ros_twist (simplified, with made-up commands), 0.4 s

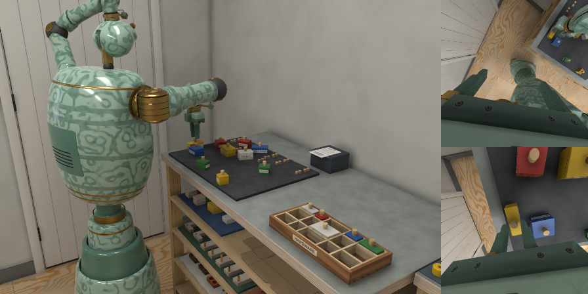R 512 5 81, 1 -1 -100, -26 -97 0, 26. L 287 240 485, 10 0 -100, 0 -100 0, 110. Base. Camera -788 -1243 680, 72 60 -34, 64 -77 -1

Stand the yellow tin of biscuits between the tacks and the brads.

right_twist: {linear: {x: 0.001, y: 0.000, z: -0.039}, angular: {x: 0.00, y: 0.00, z: 0.00}}
right_gripper: {position: 0.026}
left_twist: {linear: {x: 0.000, y: 0.000, z: 0.000}, angular: {x: 0.00, y: 0.00, z: 0.00}}
left_gripper: {position: 0.110}
cmd_vel: {linear: {x: 0.000, y: 0.000}, angular: {z: 0.000}}
